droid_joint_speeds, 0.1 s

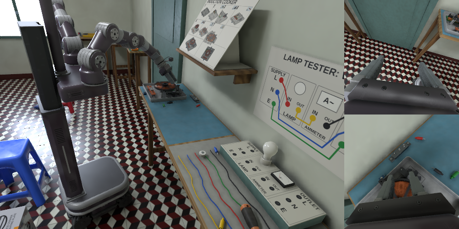R joints -23 45 52 27 131 -57 105, 619 -109 109, 38 -53 -76, -81 -58 -1, 41. L joints 92 44 -2 123 67 53 16, 216 504 141, 74 -13 -66, -19 -98 -2, 94. Torso joints 734. Base. Camera -214 -1205 603, 53 70 -49, 81 -58 5

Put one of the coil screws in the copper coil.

[0.47, -0.12, 0.26, 0.05, -0.44, 0.67, -0.12, 0.64, 0.00, 0.00, 0.00, 0.00, 0.00, 0.00, 0.00, 0.00, 0.000, 0.000, 0.000, 0.00]
